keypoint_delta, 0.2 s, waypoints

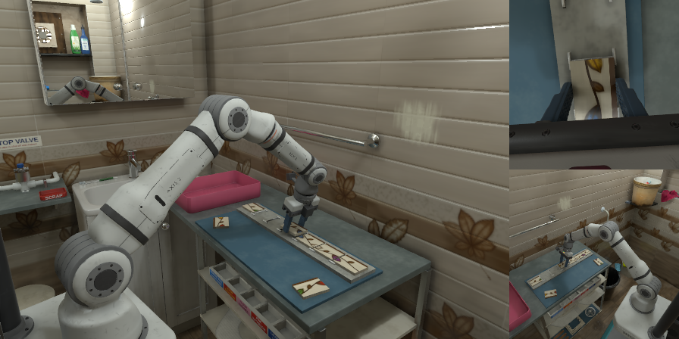R 128 512 1061, -19 94 28, 83 0 55, 55. Camera 560, 0 28 96, 100 1 0

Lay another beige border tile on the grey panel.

R500508500509500506492500495
